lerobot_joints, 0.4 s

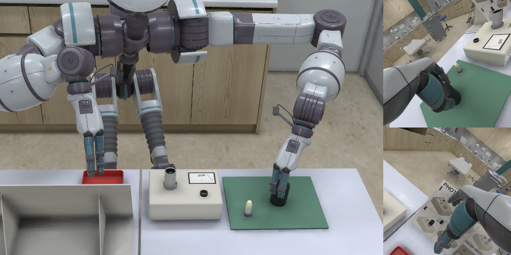R joints 109 58 -50 136 65 -102 65, 609 -198 987, 0 0 -100, 100 0 0, 119, tips 21 -14 152, 30 130 154, 6 130 155. L joints 142 82 -114 119 90 -44 -2, 648 360 808, 0 -3 -100, -80 61 -1, 44, tips 21 -24 153, 30 -87 154, 5 -89 154. Torso joints 276. Camera 1825 -280 1935, -78 23 -58, 25 97 5
{"right_j1.pos": 108.6, "right_j2.pos": 57.6, "right_j3.pos": -49.6, "right_j4.pos": 135.8, "right_j5.pos": 65.0, "right_j6.pos": -102.0, "right_j7.pos": 65.5, "right_grip.pos": 100, "right_thumb_x.pos": 21.3, "right_thumb_y.pos": -13.5, "right_thumb_z.pos": 151.9, "right_index_x.pos": 30.0, "right_index_y.pos": 129.6, "right_index_z.pos": 153.6, "right_middle_x.pos": 5.7, "right_middle_y.pos": 130.2, "right_middle_z.pos": 154.5, "left_j1.pos": 141.8, "left_j2.pos": 82.3, "left_j3.pos": -114.1, "left_j4.pos": 118.6, "left_j5.pos": 90.5, "left_j6.pos": -43.6, "left_j7.pos": -2.1, "left_grip.pos": 37, "left_thumb_x.pos": 21.4, "left_thumb_y.pos": -23.6, "left_thumb_z.pos": 152.9, "left_index_x.pos": 30.3, "left_index_y.pos": -86.7, "left_index_z.pos": 154.3, "left_middle_x.pos": 5.4, "left_middle_y.pos": -89.2, "left_middle_z.pos": 154.3, "t1.pos": 276.3}

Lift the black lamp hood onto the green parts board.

{"right_j1.pos": 108.6, "right_j2.pos": 57.5, "right_j3.pos": -49.7, "right_j4.pos": 135.7, "right_j5.pos": 65.0, "right_j6.pos": -102.1, "right_j7.pos": 65.5, "right_grip.pos": 100, "right_thumb_x.pos": 21.2, "right_thumb_y.pos": -13.5, "right_thumb_z.pos": 151.9, "right_index_x.pos": 30.0, "right_index_y.pos": 129.5, "right_index_z.pos": 153.6, "right_middle_x.pos": 5.7, "right_middle_y.pos": 130.2, "right_middle_z.pos": 154.5, "left_j1.pos": 141.1, "left_j2.pos": 82.2, "left_j3.pos": -114.3, "left_j4.pos": 118.3, "left_j5.pos": 90.1, "left_j6.pos": -42.9, "left_j7.pos": -2.2, "left_grip.pos": 25, "left_thumb_x.pos": 20.9, "left_thumb_y.pos": -37.4, "left_thumb_z.pos": 150.9, "left_index_x.pos": 29.4, "left_index_y.pos": -79.5, "left_index_z.pos": 152.2, "left_middle_x.pos": 6.5, "left_middle_y.pos": -83.8, "left_middle_z.pos": 152.9, "t1.pos": 276.1}
